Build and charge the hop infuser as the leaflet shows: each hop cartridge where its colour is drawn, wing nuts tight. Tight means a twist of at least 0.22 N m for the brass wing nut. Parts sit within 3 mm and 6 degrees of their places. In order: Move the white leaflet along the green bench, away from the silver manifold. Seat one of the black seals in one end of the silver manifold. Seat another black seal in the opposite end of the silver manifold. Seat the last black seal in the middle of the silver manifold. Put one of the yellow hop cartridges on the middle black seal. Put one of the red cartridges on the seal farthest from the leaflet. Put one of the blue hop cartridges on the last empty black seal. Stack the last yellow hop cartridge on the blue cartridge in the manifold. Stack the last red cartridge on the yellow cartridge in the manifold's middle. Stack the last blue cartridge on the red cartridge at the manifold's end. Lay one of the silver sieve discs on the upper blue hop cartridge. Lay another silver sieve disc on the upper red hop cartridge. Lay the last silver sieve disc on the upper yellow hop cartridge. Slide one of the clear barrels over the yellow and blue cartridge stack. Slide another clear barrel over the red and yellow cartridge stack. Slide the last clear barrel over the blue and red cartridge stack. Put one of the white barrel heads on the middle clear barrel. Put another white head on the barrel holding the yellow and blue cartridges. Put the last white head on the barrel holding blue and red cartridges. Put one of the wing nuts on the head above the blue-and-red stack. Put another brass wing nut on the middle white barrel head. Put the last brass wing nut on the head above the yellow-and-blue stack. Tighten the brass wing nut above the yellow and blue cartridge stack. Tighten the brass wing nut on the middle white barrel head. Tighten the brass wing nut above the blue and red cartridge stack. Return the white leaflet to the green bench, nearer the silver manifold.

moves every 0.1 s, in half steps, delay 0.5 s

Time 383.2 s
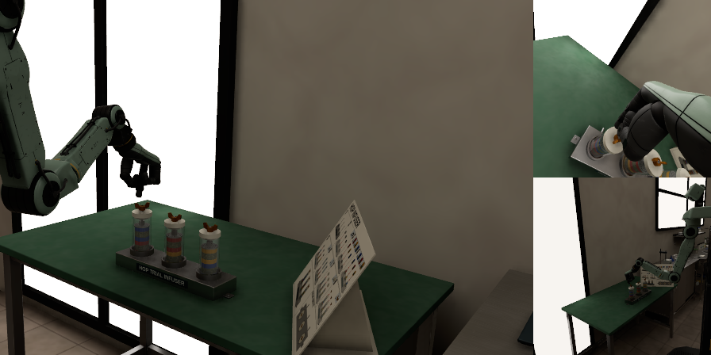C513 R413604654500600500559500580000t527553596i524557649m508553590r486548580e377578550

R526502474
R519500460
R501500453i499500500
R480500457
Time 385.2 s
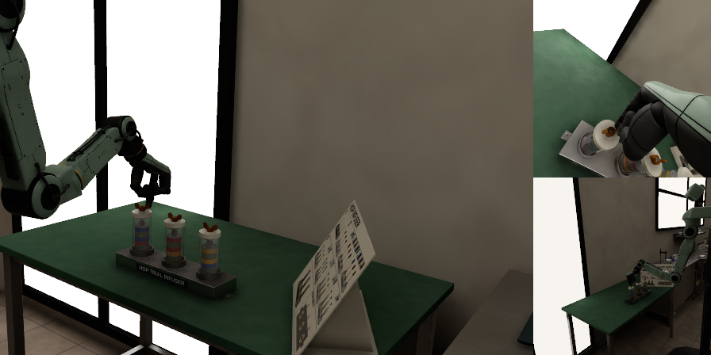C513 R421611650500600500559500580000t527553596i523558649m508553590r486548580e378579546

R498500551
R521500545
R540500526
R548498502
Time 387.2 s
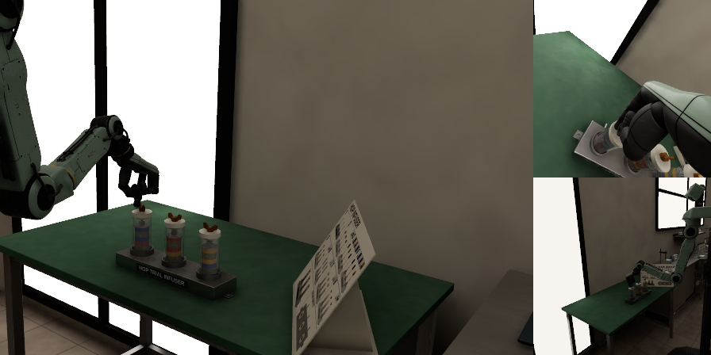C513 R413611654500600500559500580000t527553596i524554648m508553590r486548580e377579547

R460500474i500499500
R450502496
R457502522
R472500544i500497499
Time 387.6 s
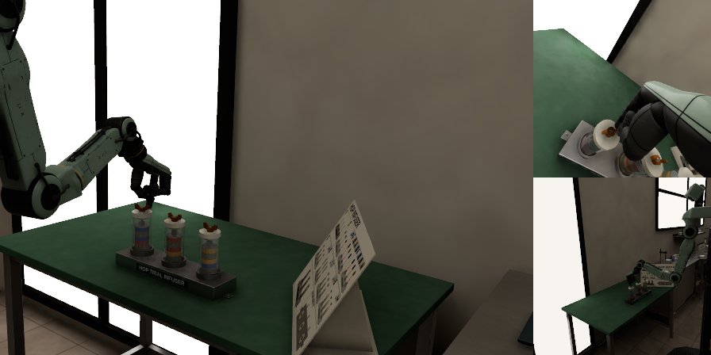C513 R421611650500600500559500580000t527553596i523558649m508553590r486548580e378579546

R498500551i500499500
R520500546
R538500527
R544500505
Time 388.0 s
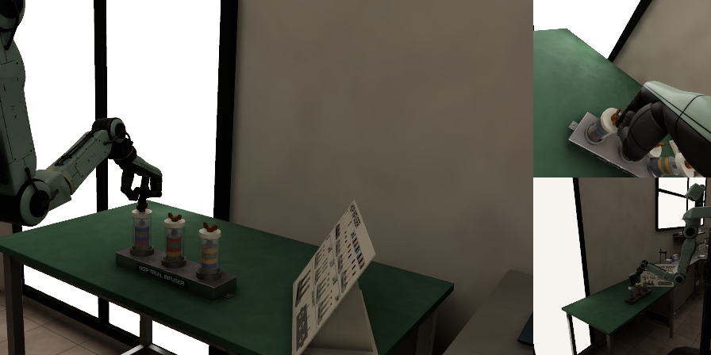C513 R414611644500600501560499580000t527553596i523560650m508553590r486548580e375581539

R537500486
R524498477
R512500474i499502501
R506500475i500501500
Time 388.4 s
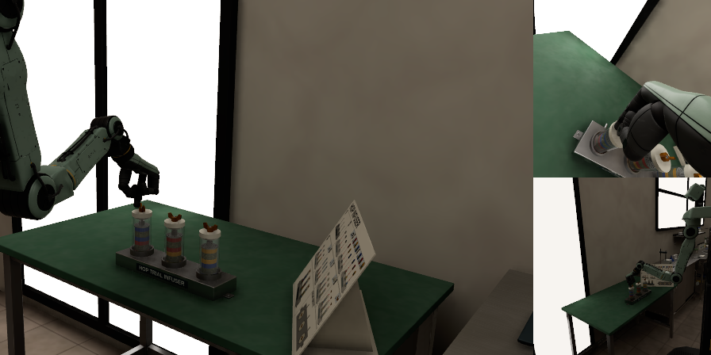C513 R413612654500600500559500580000t527553596i524554648m508553590r486548580e377579547

R500502478i500501500
R495502482
R493502486
R494502487
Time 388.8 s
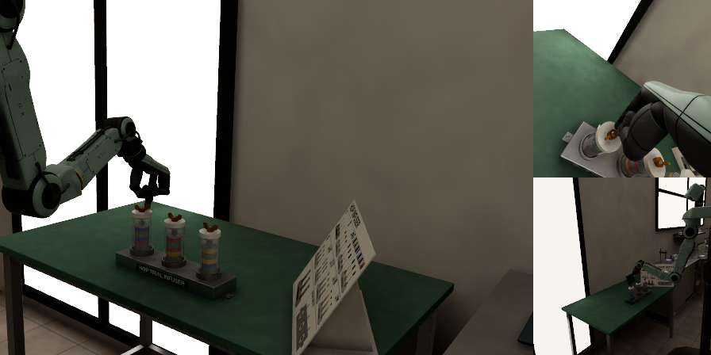C513 R420612652500600500559500581000t527553596i523557649m508553590r486548580e379579547

hold
Ri500497499
Ri500496499
Ri500495499
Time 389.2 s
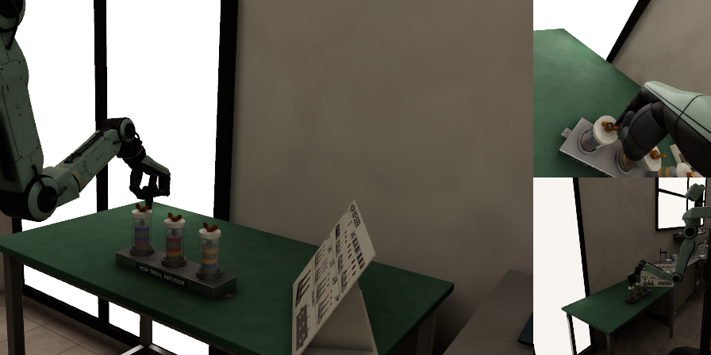C513 R421611649500600501559499580000t527553596i523560650m508553590r486548580e378580544

Ri501493498
hold
R498502496i501493498
R502502508i501491497
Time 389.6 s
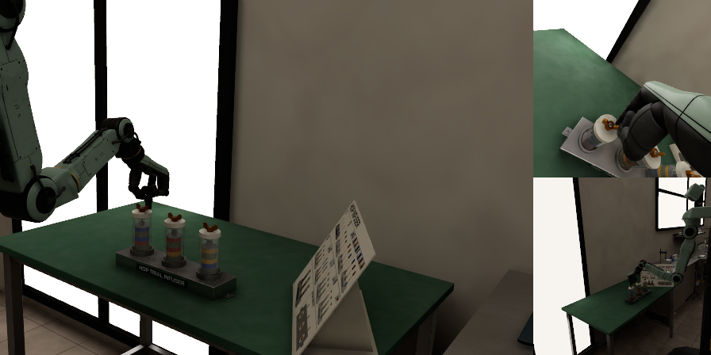C513 R420611648500600501559499580000t527553596i523562650m508553590r486548580e377580544

R507498519i501490497
R505486515i501491497
R501472506i501496499
R503454499500502500500i500501500
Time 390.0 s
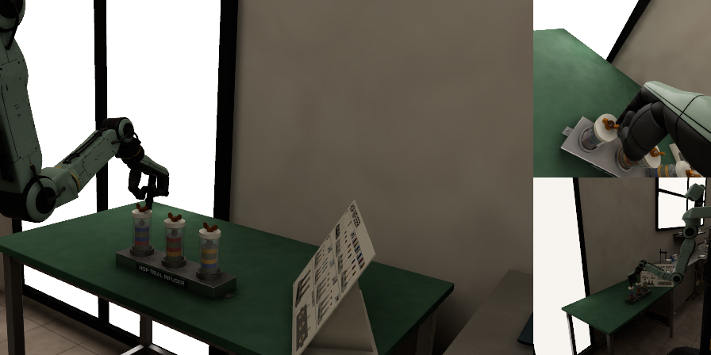C513 R420611648500600501559499580000t527553596i522563651m508553590r486548580e377580543

R512440493500504500500i500502501
R535438475500508500500
R559444460499512502500i499502501
R574454448499514502500
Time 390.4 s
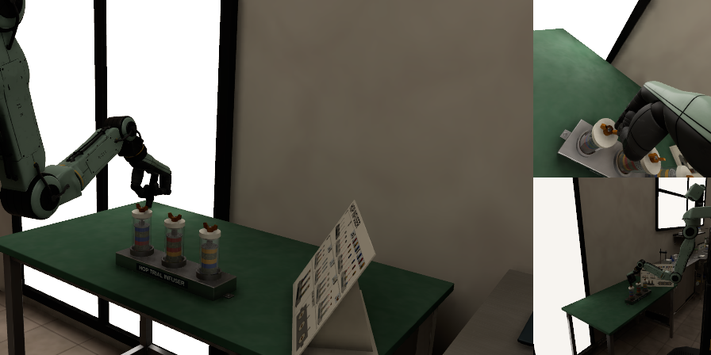C513 R421610651500600500559500580000t527553597i524555648m508553590r486548580e379579547

R582464443497514501500
R584476442497516501500
R584488442497516501500
R575508446498514499500
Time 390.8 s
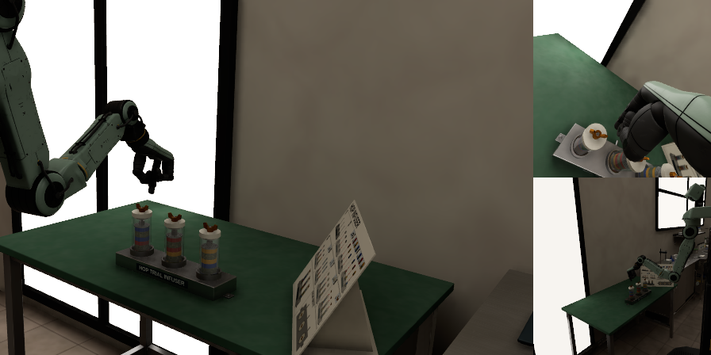C513 R427597647500600501563499578000t527552597i524556649m508553590r486548580e382578550

R562526454498512499500
R539532473498508499500
R516528489500506500500
R503516499
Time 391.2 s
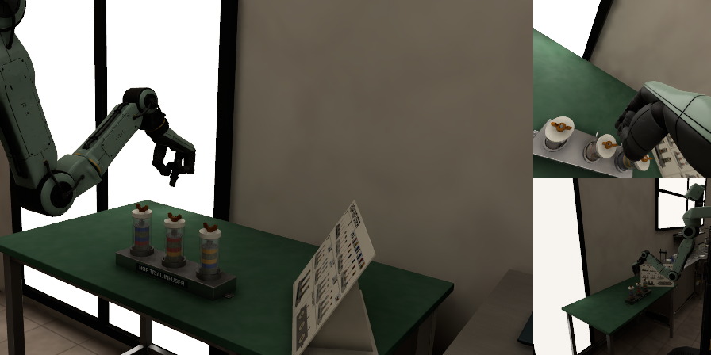C513 R442590636499600500571501571000t527553596i523558649m508553590r486548580e386578549

hold
hold
hold
R501502498 B501500500
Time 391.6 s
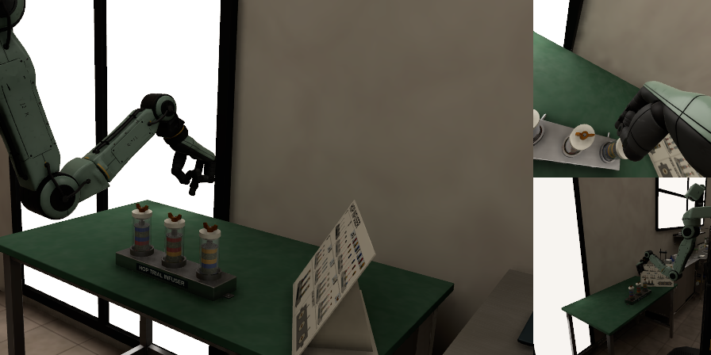C513 R456594627498600500576502565000t527553596i523558649m508553590r486548580e389578546

B509500500
B522500500
R501502506498500499500 B534500500
B540500500
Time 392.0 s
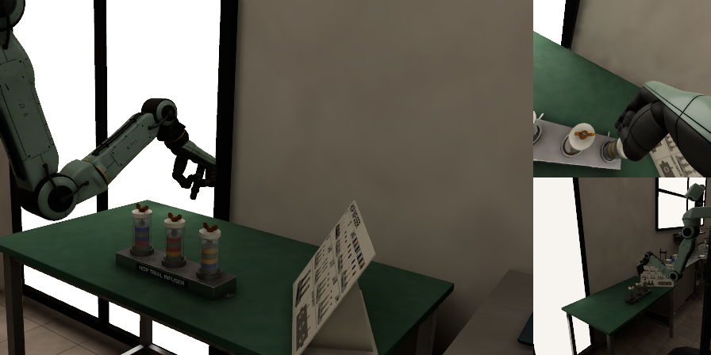C513 R456596627498600500577501563000t527553596i523558649m508553590r486548580e388578545

B539500500
B530500501
B514500501
hold
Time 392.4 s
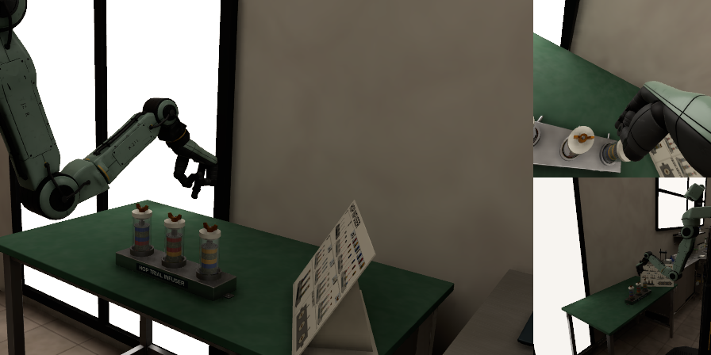C513 R457596629499600500577501563000t527553596i523558649m508553590r486548580e389578549

hold
hold
hold
hold
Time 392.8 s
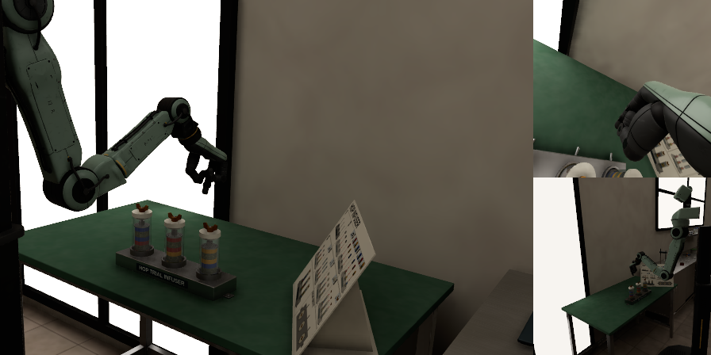C513 R462597647499600499577502563000t527553596i523558649m508553590r486548580e394578565

hold
hold
hold
Rt500501506i499507502m500500502
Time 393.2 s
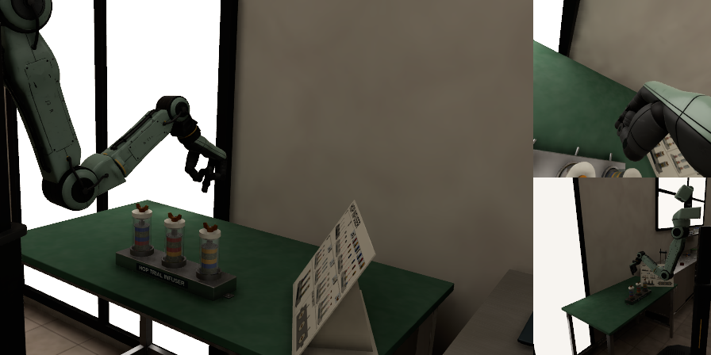C513 R462596646499600500577501564000t527553596i523558649m508553590r486548580e394578565

Rt498494529i500527505m499503520
Rt495469549i502546504m498523545
Rt493440543i506555499m499551554
Rt495444523i506536497m501563538
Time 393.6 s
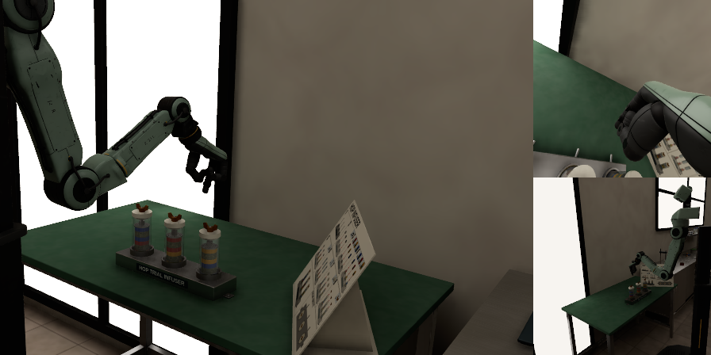C513 R462596647499600499577501563000t527553596i523558649m508553590r486548580e394578565

Rt497464503i506523495m502545516
Rt499485497m502528501
Rm501512499
Rt500497499
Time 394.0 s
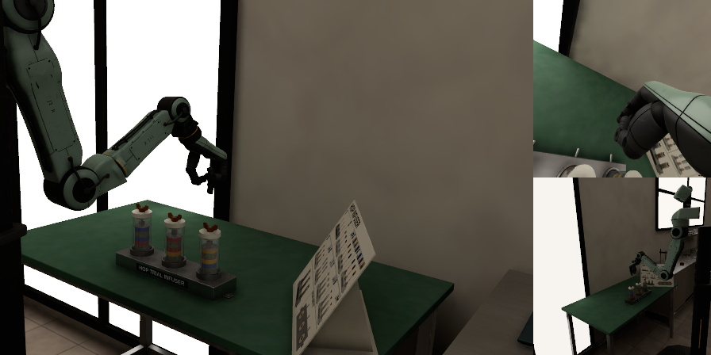C513 R462596647499600499577501563021t524538637i523593654m506563624r486548580e394578565

hold
R501496498t500508502i500494501m500497500
R505486496500502500500t500512502i500491501m500494500
R518476487500506500500t500514501i500489501m500491500
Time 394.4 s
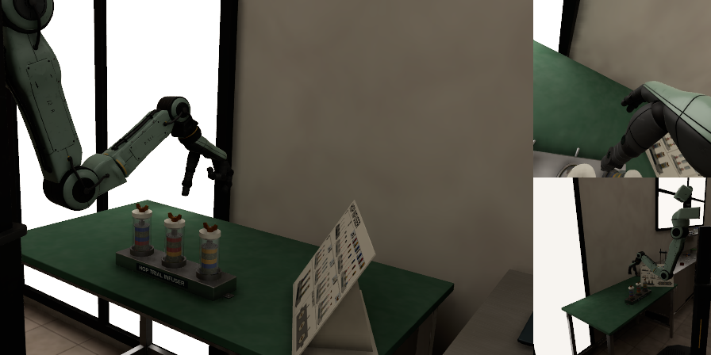C513 R462596647499600499577501564112t520490648i530624650m508619651r486548580e394578565

R539468473500510500500t500512500i500490500m500490500
R560466458499514502500t500510500i500490500m500489500
R575470446499516502500t500510500i500489500m500489500
R584474440500516500500t500510500i500489500m500489500
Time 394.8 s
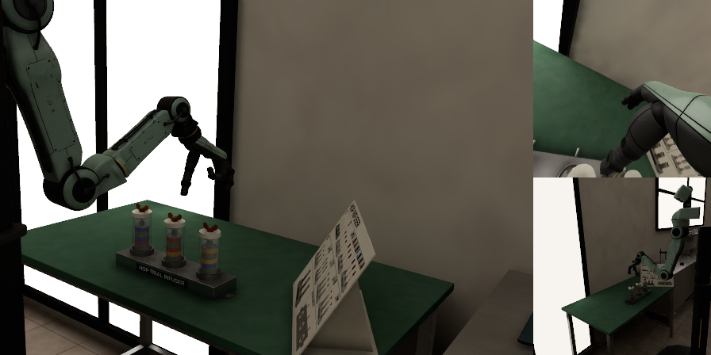C513 R462596646499600499577501564115t520488648i530624649m508625650r486548580e394578565

R587478439498516499500t500511500i500489500m500489500
R587482439497518501500t500510500i500489500m500489500
R585484441497518501500t500509500i500489500m500489500
R587486439498518499500t500508500i500489500m500489500
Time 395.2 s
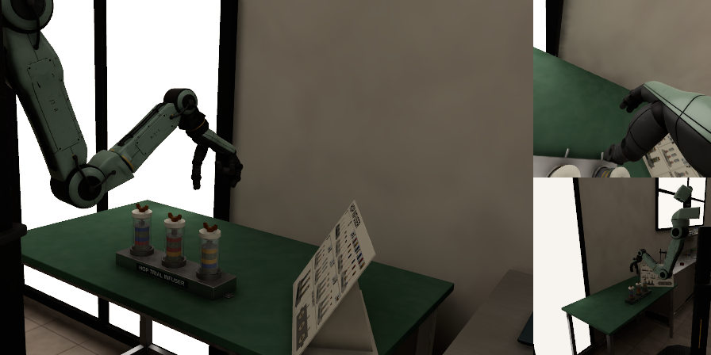C513 R472589639498600500583502556084t520506649i530608650m508611650r486548580e401576567

R587488439500518500500t500509500i500495500m500489500
R587490439500516500500t500502500i500495500m500495500
R587492439498516499500t500503500m500495500
R587492439498518499500t500502499m500498499
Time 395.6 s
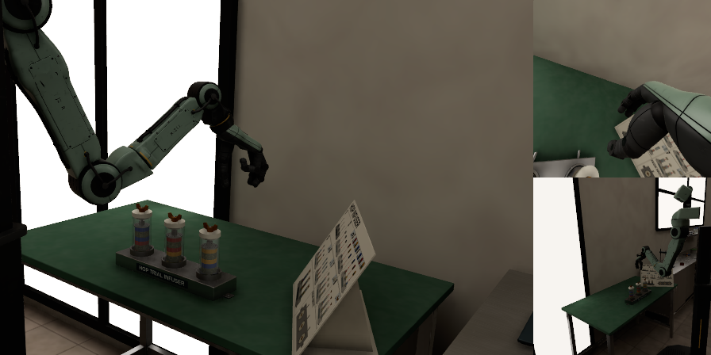C513 R491584625497600499589503545057t520519649i530594650m508597650r486548580e411573567

R587494439498518499500t499500500m500499500
R587496439498518499500t500501500i500499500m500499500
R587496439499518497500t500508499i500495499m500496499r500500498
R588496437499518497500t500502500i500499500m500499500r500500499
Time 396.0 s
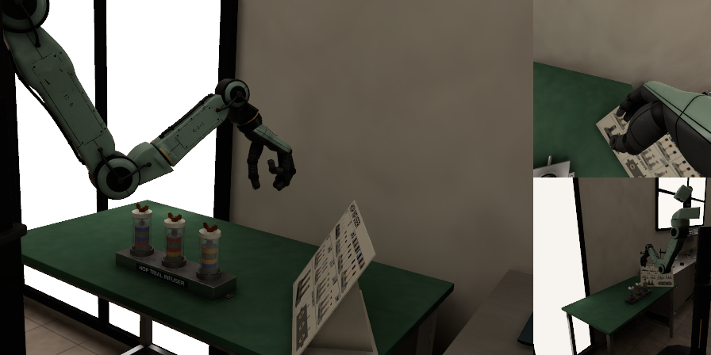C513 R508582613496600500594504535040t520527649i530586650m508586650r486548580e419570565

R587500439500516500500i500501500r500500501
R587502439500516500500r500500501
R588504440499518497500
R585508441499518497500
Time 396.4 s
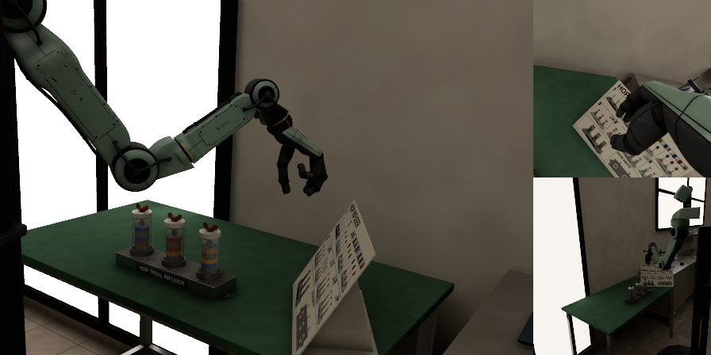C513 R528581600495600499598505522037t519527649i530584650m508584650r486548580e431564563

R578512445499516497500
R563518457499512497500
R538520474499508497500
R516518489499506497500
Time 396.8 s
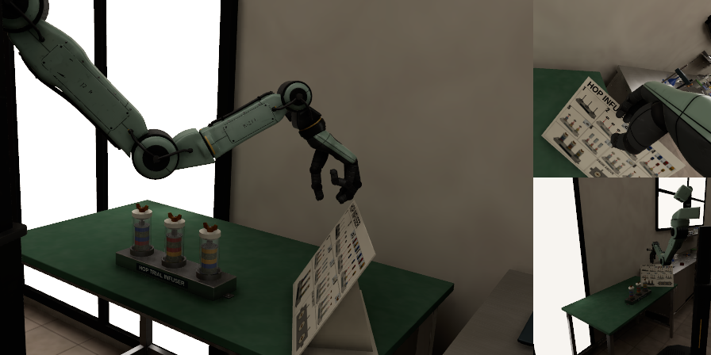C513 R547581586494600500599506509034t519530649i530583650m508583650r486548580e444555559

R504512500
hold
hold
hold
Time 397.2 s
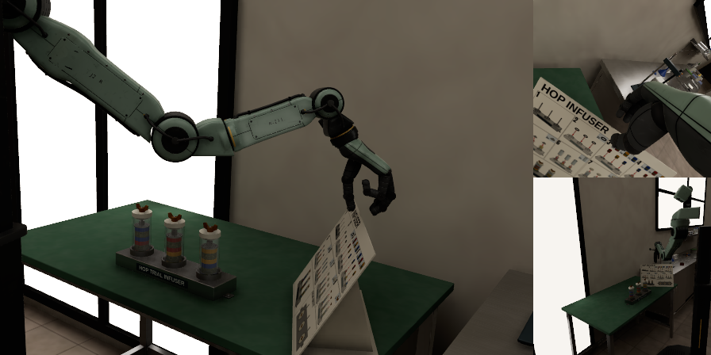C513 R564584573494600500600506497035t519529649i530583650m508583650r486548580e455544556

R496508500t500501500i500499500
R490516501t500505500i500496500m500496500
R483528501t500506500i500495500m500495500
R480534501t500505500i500495500m500495500
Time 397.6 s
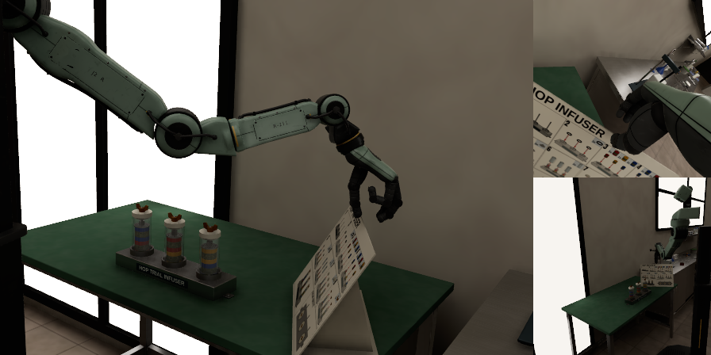C513 R566586572494600500600506495035t519529649i530583650m508583650r486548580e456543555

R480532501t500504500i500495500m500495500
R485524502t500504500i500495500m500495500
R490518501t500504500i500495500m500495500
R496508500t500504500i500495500m500495500
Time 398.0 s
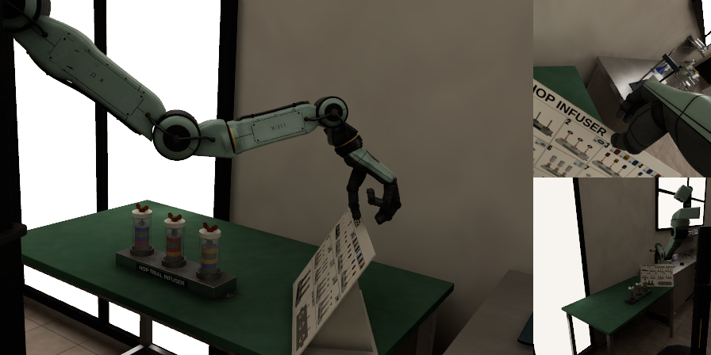C513 R566588572495600500600505495032t519531649i530582650m508583650r486548580e454544555

Rt500504500i500495500m500495500
Rt500505500i500495500m500495500
Rt500505500i500495500m500495500
Rt500505500i500494500m500495500
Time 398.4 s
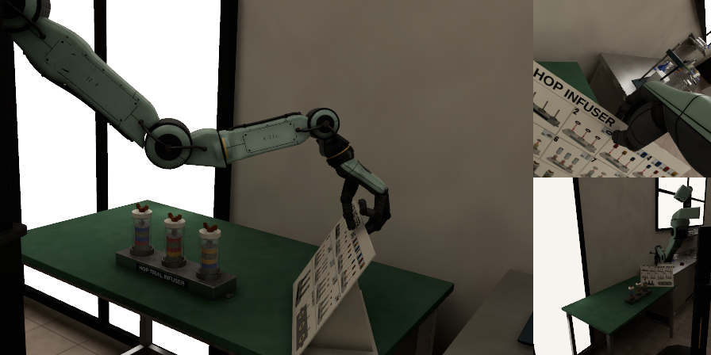C513 R561595572495600500600505495020t519537649i530575650m508576650r486548580e450549555

Rt500505500i500494500m500495500
Rt500504499i500497499m500498499
Rt501514495i498493497m499495497r500500497
Rt502523491i497489495m499491495r500500496
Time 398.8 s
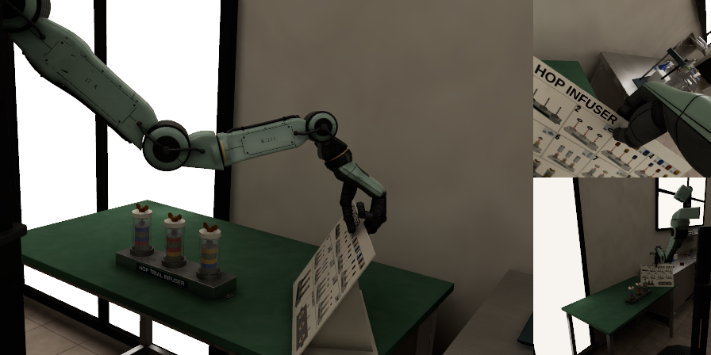C513 R561596572495600500600505495008t520542649i530569650m508569650r486548580e449550555

Rt503525489i497488495m499489494
R498498499t503525490i498487495m499488494r500500497
R488494500r500500497
R476486501r500500497
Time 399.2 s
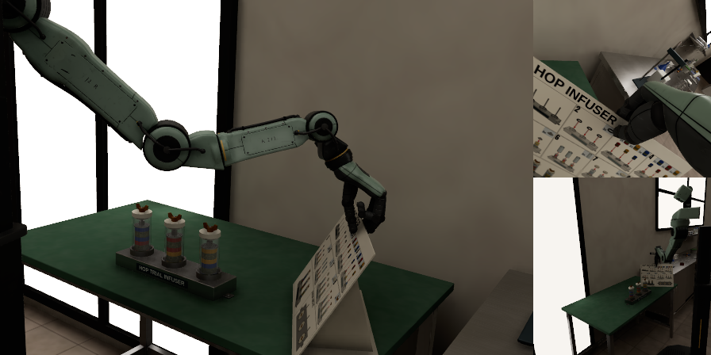C513 R561596572495600500600505495002t520545649i531566651m508566650r486548580e450550555

R458480502r500501497
R446474503r500501497
R438474503
R438476503r500501497
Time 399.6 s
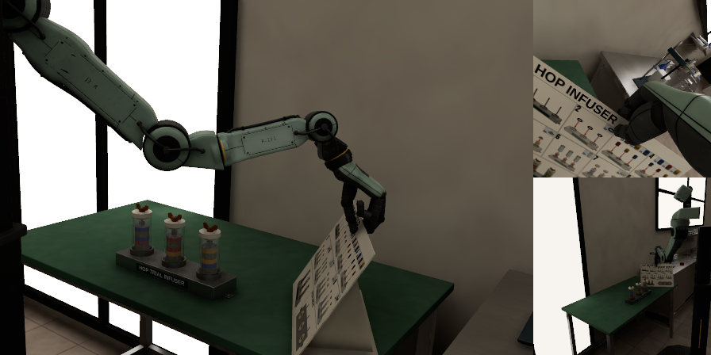C513 R560596572494600500600506495000t520547648i531565650m508565649r486549575e449551555

R450476504
R467472503
R486466500r500501498
R496462500
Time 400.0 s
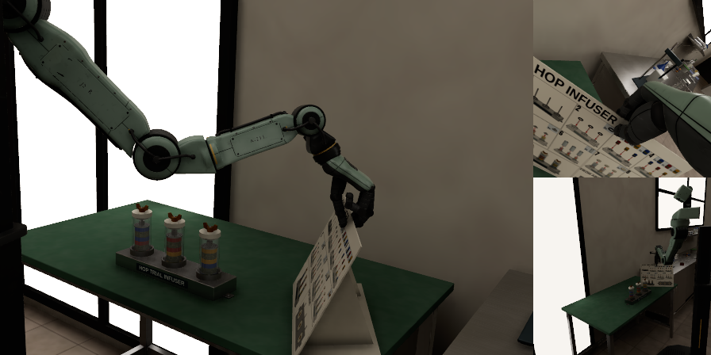C513 R552592573495600500600505495000t520547648i531564650m508564649r486549572e443556555

R500464500
R500472500
R500482500
R500490500
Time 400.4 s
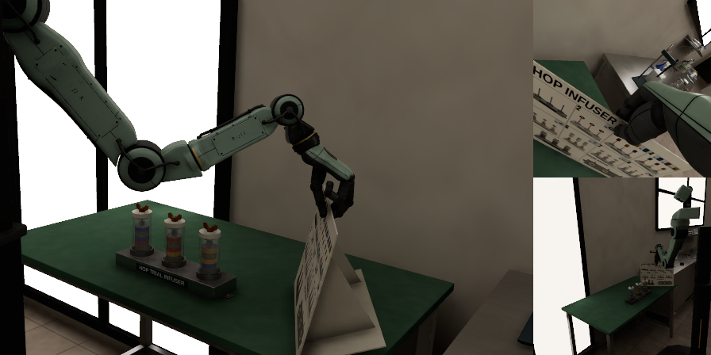C513 R542587573496600500600504495000t520547648i531563650m508564649r486550569e436562555

hold
R500496500
hold
hold
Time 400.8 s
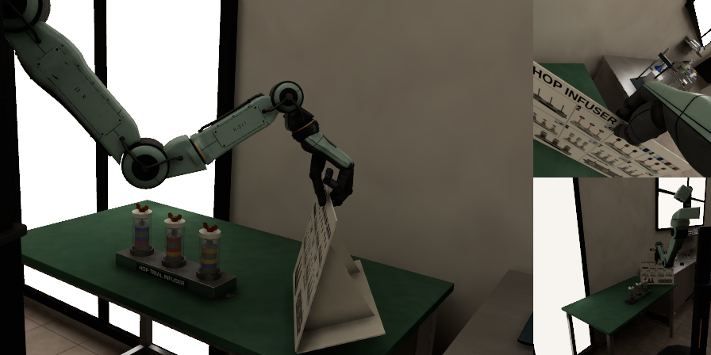C513 R541580573495600500600505495000t519547648i531563650m508564649r486551567e438560555

R496492502500498500500
R494486506
R490480515500496500500m500491495
R484478528500494500500
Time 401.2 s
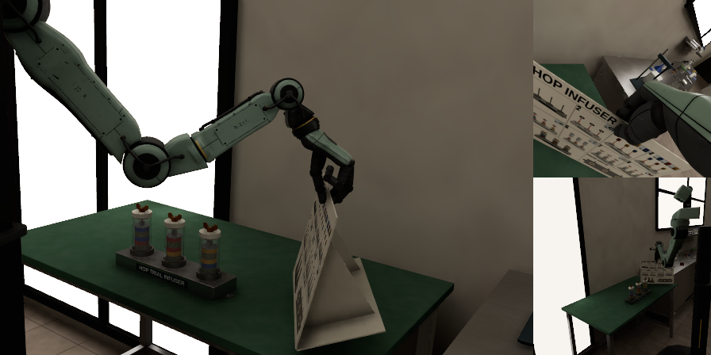C513 R541579573495600500600505495000t519547648i531563650m508564649r486551567e439560555

R478476545500490500500
R469476559500488500500
R462478571500488500500
R454480582500486500500
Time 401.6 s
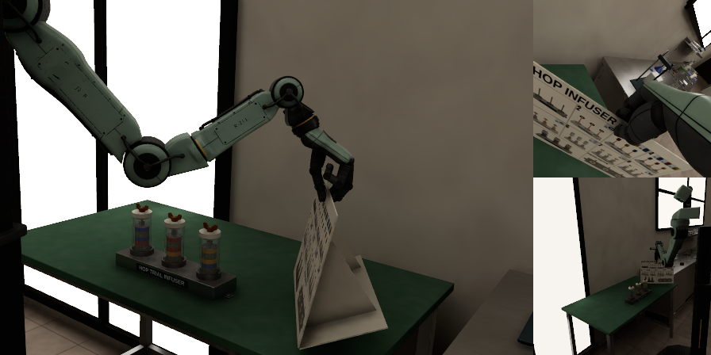C513 R541578574495600500600505496000t519547648i531563650m508564649r486551567e439559555

R451482587500484500500
R448484588500484500500
R448486588502484501500
R446486589501482503500t504525489m498491496
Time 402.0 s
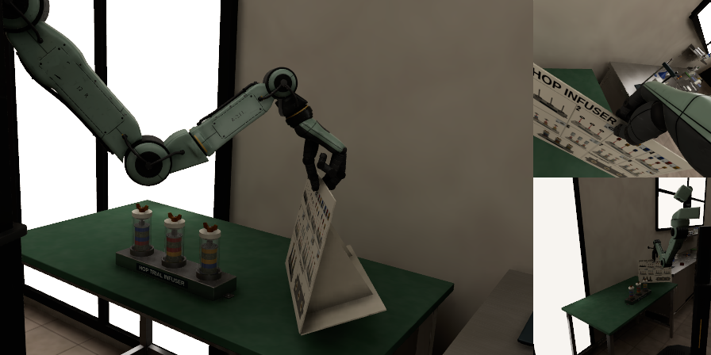C513 R536573583495600500600505502000t520547648i531563650m509564649r486551567e438559559

R444488588499482502500
R442490586500484500500
R441492585502484501500
R439492584502482501500
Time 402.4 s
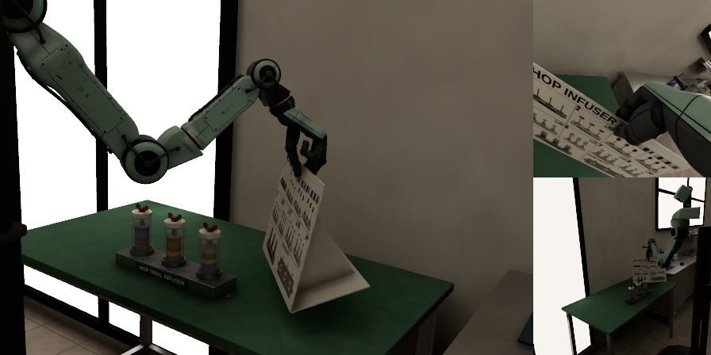C513 R526569602496600499599504514000t520547648i531563650m509564649r486551567e434561567

R437492583502482501500
R435494582502484501500
R435496582500484500500
R435496579500484500500
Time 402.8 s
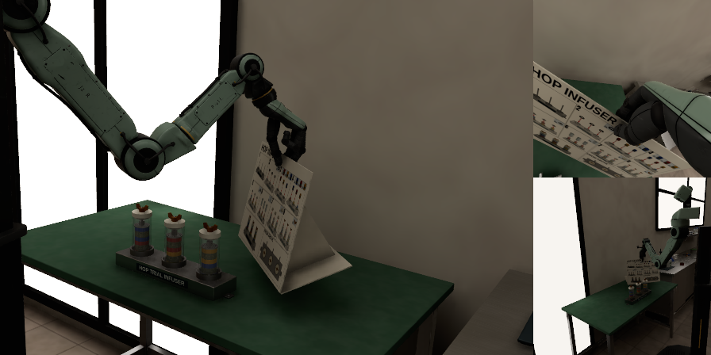C513 R514567622496600498596505526000t520547648i531563650m508564649r486551567e430561575

R431496577502484501500
R430496576502484501500
R428498575502482501500
R426500574502482501500
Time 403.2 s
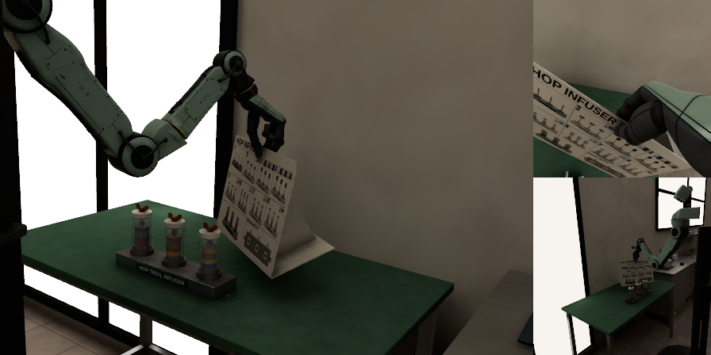C513 R498566643496600498591505540000t520547648i531563650m508564649r486551567e423561585

R426502574500484500500
R425502573500484500500t504525490i496488495
R421502571502484501500
R422504566502484501500
